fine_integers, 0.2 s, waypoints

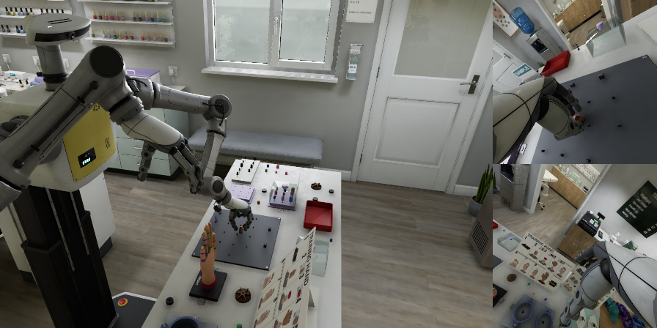R 515 -259 573, 0 0 -100, 100 0 0, 104, tips 9 -10 133, 25 112 135, 7 113 135, -11 113 131. L 533 254 31, 0 0 -100, -88 -47 0, 21, tips 15 -32 134, 26 -69 135, 7 -69 135, -11 -44 72. Base. Camera 811 -812 951, -20 85 -49, 97 24 1
51477,-25879,57263,-22196,-22202,19,10370,876,-996,13307,2489,11225,13492,651,11269,13534,-1137,11308,13134,53285,25375,3143,-26904,16212,53,2072,1548,-3196,13438,2591,-6865,13539,675,-6911,13512,-1086,-4351,7152,0,0,0

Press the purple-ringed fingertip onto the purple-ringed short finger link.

51452,-25868,57264,-22201,-22205,4,10370,877,-993,13308,2491,11222,13493,655,11266,13535,-1140,11305,13136,53327,25420,2217,-26903,16200,9,2055,1559,-3171,13444,2593,-6862,13540,674,-6888,13514,-1084,-4345,7185,-1,-7,-4
